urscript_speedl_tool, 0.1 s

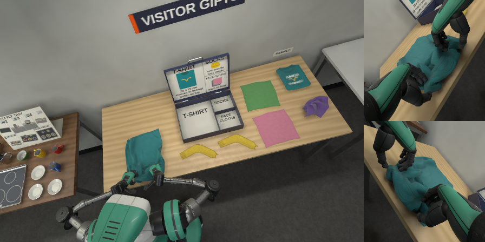R -415 1439 361, -2 100 5, -59 -6 80, 31, tips 15 24 125, 21 70 125, 4 70 125, -12 70 122, -28 72 109. L -566 1435 325, 1 100 7, -23 7 -97, 30, tips 15 -24 124, 21 -69 125, 4 -69 125, -12 -70 122, -28 -72 109. Base. Camera 2270, -14 87 47, 99 16 0

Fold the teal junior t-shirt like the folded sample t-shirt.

speedl(in_tool([0.007, -0.015, -0.068, 0.00, 0.00, 0.00]), a=5) # right
rq_move(156) # right
set_thumb([0.000, -0.051, 0.000]) # right
set_index([0.001, 0.044, 0.004]) # right
set_middle([0.000, 0.051, 0.000]) # right
set_ring([0.007, 0.065, 0.000]) # right
set_little([0.002, 0.055, -0.002]) # right
speedl(in_tool([0.009, 0.016, -0.070, -0.06, 0.07, -0.01]), a=5) # left
rq_move(155) # left
set_thumb([0.002, 0.058, -0.002]) # left
set_index([0.000, -0.061, 0.000]) # left
set_middle([-0.001, -0.063, -0.001]) # left
set_ring([-0.001, -0.058, -0.003]) # left
set_little([0.000, -0.058, 0.000]) # left
set_base([0.000, 0.000, 0.00])
